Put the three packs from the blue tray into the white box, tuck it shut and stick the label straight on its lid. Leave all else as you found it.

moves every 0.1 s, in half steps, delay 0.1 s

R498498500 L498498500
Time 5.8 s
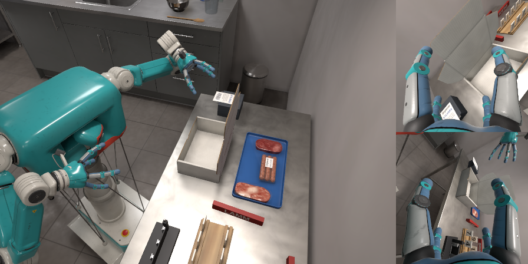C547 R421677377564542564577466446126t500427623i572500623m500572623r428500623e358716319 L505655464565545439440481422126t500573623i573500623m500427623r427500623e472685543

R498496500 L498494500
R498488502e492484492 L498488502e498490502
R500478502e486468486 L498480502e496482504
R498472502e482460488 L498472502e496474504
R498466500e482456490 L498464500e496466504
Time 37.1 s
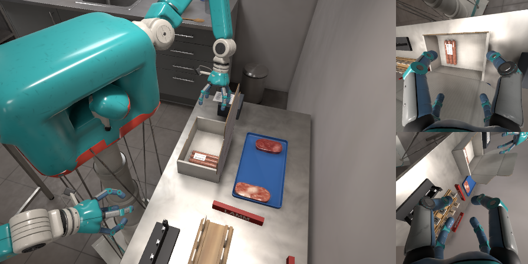C547 R448662332565557550575442469050t500468623i531500623m500531623r469500623e345647289 L518673456486593467455524586113t500563623i563500623m500437623r436500623e506561505

L540464588495506503500
L547470590494506505500
L553480592495506503500
L560498588497506501500
L567518580499506502500
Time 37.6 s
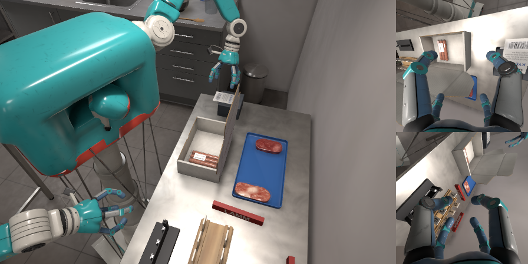C547 R448662332565557550575442469050t500468623i531500623m500531623r469500623e345647289 L530664479482591463459527587113t500563623i563500623m500437623r436500623e496558509

L572540564502506501500
L575558549507504498500
L574570525512502495500
L572574504515500492500
L569576482516498490500
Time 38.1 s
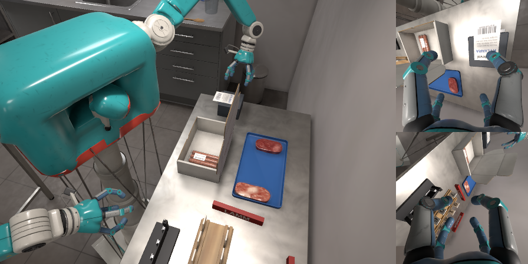C547 R448662332565557550575442469050t500468623i531500623m500531623r469500623e345647289 L551679495481593468463523590113t500563623i563500623m500437623r436500623e515576506

L563572461516496490500
L558564441515494492500
L553550424515494492500
L546536412518494491500
L541524404518494491500
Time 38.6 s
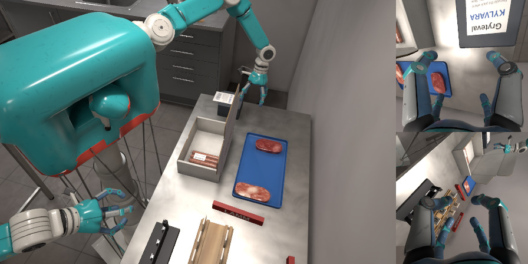C547 R448662332565557550575442469050t500468623i531500623m500531623r469500623e345647289 L566695483488597479461514591113t500563623i563500623m500437623r436500623e525588499

L536516398515494492500
L530508396515494492500
L525502399515494492500
L523498407513494492500e534510437
L517496419513494493500e530506438
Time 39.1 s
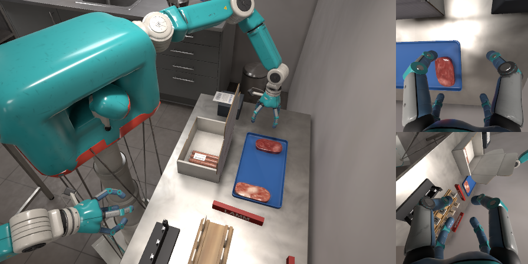C547 R448662332565557550575442469050t500468623i531500623m500531623r469500623e345647289 L576700456496600493457504590113t500563623i563500623m500437623r436500623e535594486

L513494433510494495500e523502446
L510494447
L508494463
L501496484
hold
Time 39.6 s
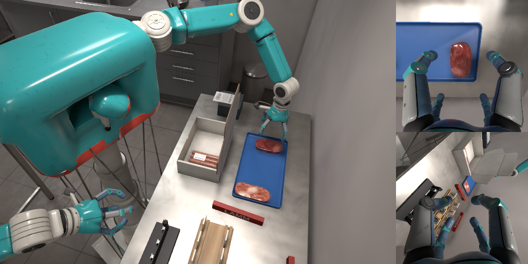C547 R448662332565557550575442469050t500468623i531500623m500531623r469500623e345647289 L580699438500600500453500588113t500563623i563500623m500437623r436500623e541595473

hold
L501518496t500507500i507500500m500493500r493500500
L503540490t500510500i509500500m500491500r491500500
L502554488t500508500
L503556490
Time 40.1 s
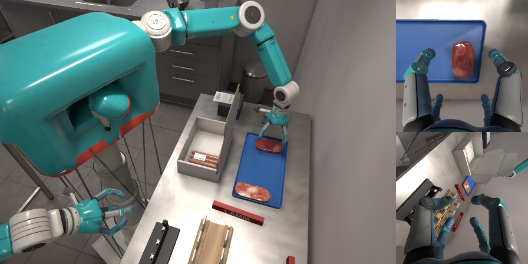C547 R448662332565557550575442469050t500468623i531500623m500531623r469500623e345647289 L580703437499600500453500588126t500569623i570500623m500430623r430500623e542599471

L502552494
L499546497
L499538497
L500528500
L500514500
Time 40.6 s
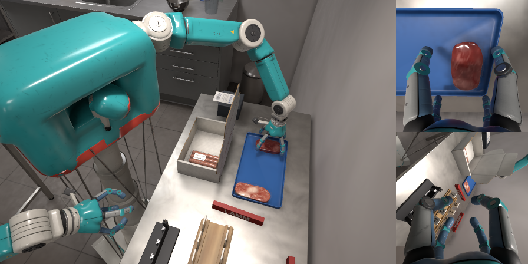C547 R448662332565557550575442469050t500468623i531500623m500531623r469500623e345647289 L581717435499600500453500588126t500573623i572500623m500427623r427500623e542610465

hold
L497498501
L497498501
hold
L500502500
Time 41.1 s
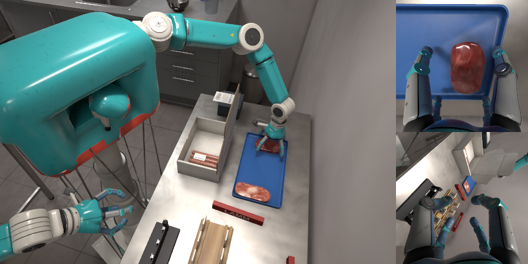C547 R448662332565557550575442469050t500468623i531500623m500531623r469500623e345647289 L581719435499600500453500588126t500573623i572500623m500427623r427500623e542612465

L500508500
L497510501
L499508502
L500508500
L498508499
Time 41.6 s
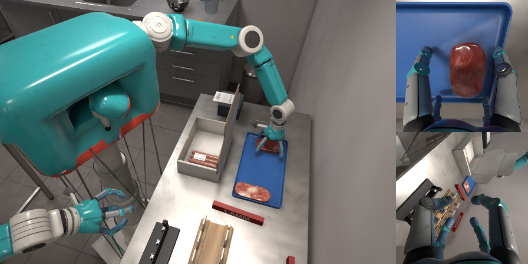C547 R448662332565557550575442469050t500468623i531500623m500531623r469500623e345647289 L581722435499600500453500588126t500573623i572500623m500427623r427500623e542614464

L498508499
L500510500
L499510502
L499508502
L500508500
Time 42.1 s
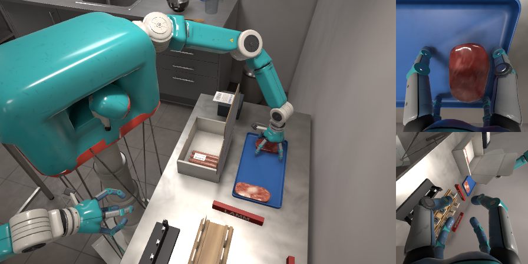C547 R448662332565557550575442469050t500468623i531500623m500531623r469500623e345647289 L581725435499600500453500588126t500573623i572500623m500427623r427500623e541617463

L498510499
L500498500
hold
hold
L497498501
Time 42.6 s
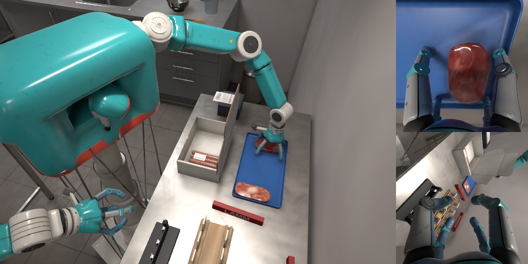C547 R448662332565557550575442469050t500468623i531500623m500531623r469500623e345647289 L581725435500600500453500588126t500573623i573500623m500427623r427500623e541618462

hold
hold
L498502499t500498500i498500500m500502500r502500500
Lt500490500i490500500m500510500r511500500
L497502501t500488500i488500500m500512500r513500500
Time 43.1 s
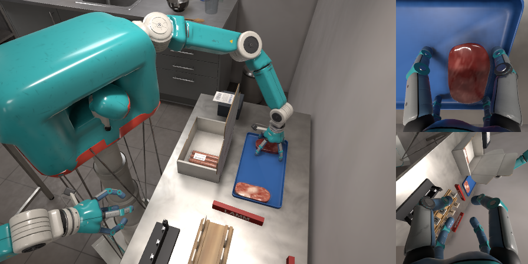C547 R448662332565557550575442469050t500468623i531500623m500531623r469500623e345647289 L581725435500600500453500588126t500572623i572500623m500428623r427500623e541618463

Lt500489500i489500500m500512500r513500500
Lt500491500i489500500m500513500r513500501
Lt500493500i488500500m500513500r514500501
Lt500494500i488500500m500514501r514500501
Lt500494500i488500500m500514501r514500501
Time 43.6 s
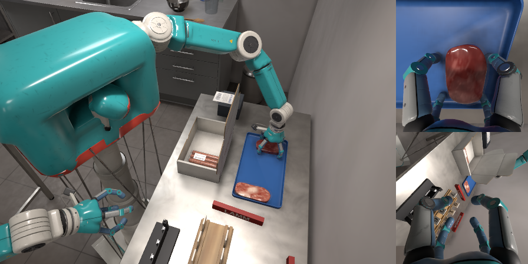C547 R448662332565557550575442469050t500468623i531500623m500531623r469500623e345647289 L581725435500600500453500588100t500557623i556500623m500444623r442500623e541618463

Lt500494500i488500500m500513500r513500500
Lt500493500i488500500m500512500r513500500
Lt500505500i501500500m500512500r500500501
Lt500501500i494500500m500504500r506500500
Lt500496500i489500499m500509499r511500500
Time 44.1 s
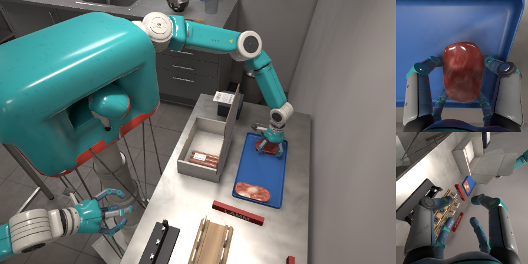C547 R448662332565557550575442469050t500468623i531500623m500531623r469500623e345647289 L581725435501600499453501588088t500555623i548500623m500454623r448500623e541618463

Lt500490500i484500498m500514498r517500499
Li486500499
Lm500514499
hold
hold
Lm500512499
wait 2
L495486503
L494466505
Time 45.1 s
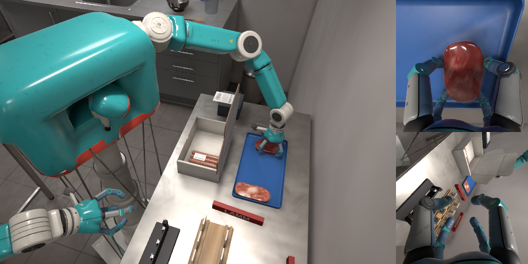C547 R448662332565557550575442469050t500468623i531500623m500531623r469500623e345647289 L581725435500600500453500588084t500553623i545500623m500455623r450500623e541617463

L498440518
L494430538497500501500
L491438568495502503500i488499499m499513499
L485456594495504503500
L482466605497506503500
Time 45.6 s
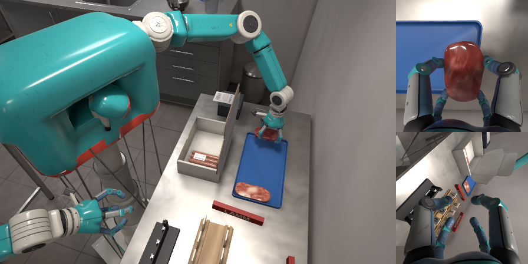C547 R448662332565557550575442469050t500468623i531500623m500531623r469500623e345647289 L579711446499600498454501589084t500553623i545500623m500455623r450500623e541606474

L480470605499506504500e475462559
L478472604499506502500
L477474606499506502500
L473474607501506503500
L469474606501506503500i488499498m499513498r515499499
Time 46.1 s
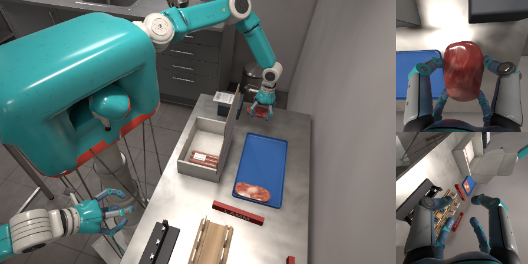C547 R448662332565557550575442469050t500468623i531500623m500531623r469500623e345647289 L572704478496600497460501592084t500553623i545500623m500455623r450500623e531594494

L464474602501508504500i488499498m499513498r515499499
L459472598499508504500i488499498m499513498r515499499
L448468591499508504500i488499499m499512499r515499500
L436466578499508502500i488499499m498512499r515499500
L419462550499506504500i488499499m498512499r515499500
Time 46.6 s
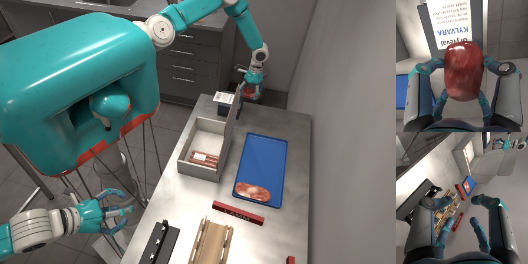C547 R448662332565557550575442469050t500468623i531500623m500531623r469500623e345647289 L562697501493600497466500594084t500553623i545500623m500455623r450500623e523587502

L406460519498506506500i488499499m498513499r515499499
L403462482496504505500i488499499m498513499r515499499
L407468454496502505500i488499499m498513499r515499499
L416474434494500505500i488499499m498513498r515499499
L423480424493498502500i488499499m498513498r515499499
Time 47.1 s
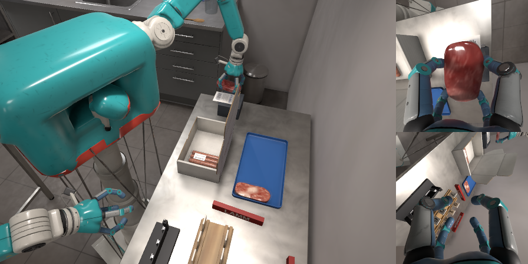C547 R448662332565557550575442469050t500468623i531500623m500531623r469500623e345647289 L537688499489599495470501595084t500553623i545500623m500456624r450500623e511572507

L430484417493496502500i488498499m498513498r515498499
L436490411491496503500i488498499m498512498r515498499
L443496407491494503500i488498499m498512498r515498499
L449502402491492503500i488498499m498513498r516498499
L456510400489490503500i488498499m498513498r516498499
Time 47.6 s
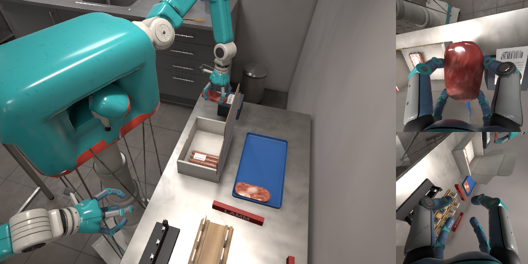C547 R448662332565557550575442469050t500468623i531500623m500531623r469500623e345647289 L519687472488598486465509593084t500553623i545500623m500456623r450500623e510569506

L464518401487488502500i488498498m498513498r516498498
L474524404485488502500i489498498m498513498r516498498
L483528409485488502500i489498498m498513498r515498499
L489530421485488502500i489498499m498513498r515498499
L495528436487488502500i489498499m498513498r515498499e533556481
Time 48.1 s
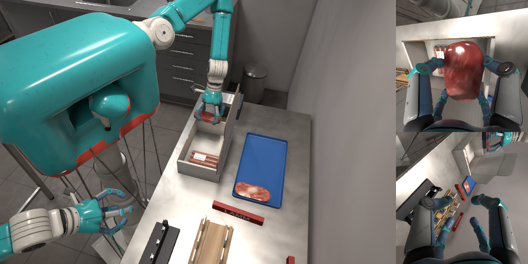C547 R448662332565557550575442469050t500468623i531500623m500531623r469500623e345647289 L512693448488596473457519588084t500553623i545500623m500456623r450500623e518581505

L498524453487492502500i489498499m498513498r515498499
L502518467489496503500i489498499m498513498r515498499
L501510484i489498499m498513498r515498499
Li489498499m497513498r515498499
Li489498499m497513498r515498499
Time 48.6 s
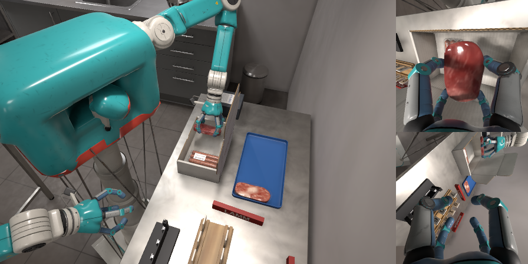C547 R448662332565557550575442469050t500468623i531500623m500531623r469500623e345647289 L512698438488593464452526584084t500553623i545500623m500456623r450500623e524592502

Li489498499m497513498r515498499
L499500502503500499500i489498499m497513498r515498499
L506522508514500496500i489498499m497513498r515498499
L510546514526500491500i489498499m497513498r515498499
L512560514533500489500i489498499m497513498r515498499
L512564514535500488500i489498499m497513498r515498499
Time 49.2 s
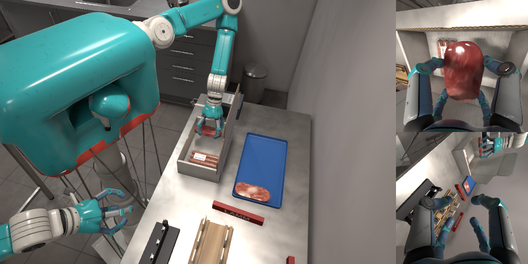C547 R448662332565557550575442469050t500468623i531500623m500531623r469500623e345647289 L514704440491596474453519586084t500553623i545500623m500456623r450500623e526597500

L509564511531502489500i489498499m497513498r515498499
L506560508526502491500i489498499m497513498r515498499
L503550505516500495500i489498499m497513498r515498499
L501538503509500497500i489498499m497513498r515498499
L499520502i489498499m497513498r515498499
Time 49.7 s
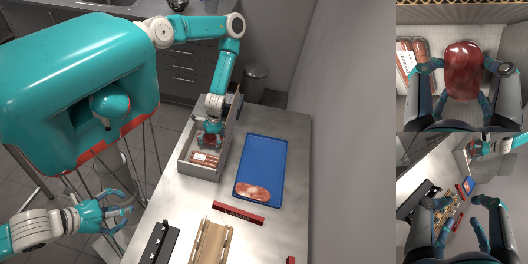C547 R448662332565557550575442469050t500468623i531500623m500531623r469500623e345647289 L516721443499600499454501589084t500553623i545500623m500456623r450500623e530615492

Li489498499m497513498r515498499
L500498500i489498499m497513498r515498499
Li489498499m497513498r515498499
Li489498499m497513498r515498499
L498500499i489498499m497513498r515498499
L498506499i489498499m497513498r515498499
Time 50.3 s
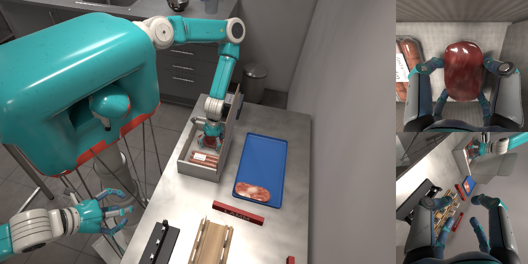C547 R448662332565557550575442469050t500468623i531500623m500531623r469500623e345647289 L517724443500600501454499589084t500553623i545500623m500456623r450500623e530618491

L500510500t500493501i489498499m497513498r515498499
L499508502i489498499m497513498r515498499
L499508502i489498499m497512498r515498499
L499496502i490498499m497512498r515498499
Li490498499m497512499r515498499
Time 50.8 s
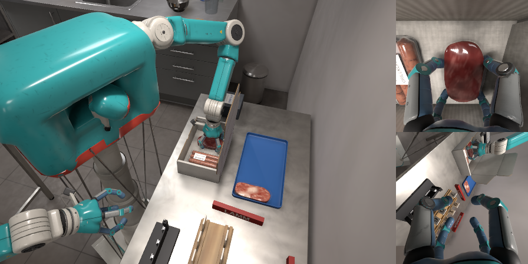C547 R448662332565557550575442469050t500468623i531500623m500531623r469500623e345647289 L516726443501600500454500589084t500553624i545500623m500456623r450500623e530619490

Li490498499m497513498r515498499
Li490498499m497513498r515498499
Li490498499m497513498r515498499
Li490498499m497513498r515498499
L500498500t500497500i495499500m498507500r508499500
Lt500499500i500500501m500500501r500500501
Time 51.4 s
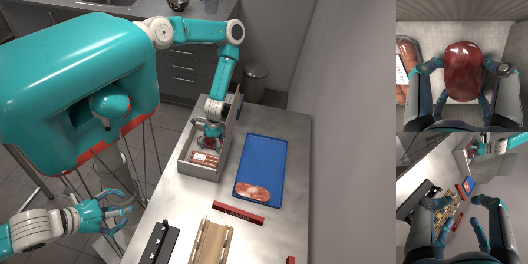C547 R448662332565557550575442469050t500468623i531500623m500531623r469500623e345647289 L517726443500600500454499589084t500553624i545500623m500456623r450500623e530619490

Lt500502500i501500500m500498500r499500500
Lt500503500i502500500m500498500r498500500
Lt500504500i503500500m500497500r497500500
Lt500507500i512500500m500488500r492500500
Lt500510499i517500499m500480499r488500499
Lt500506499i513500499m500479498r491500499
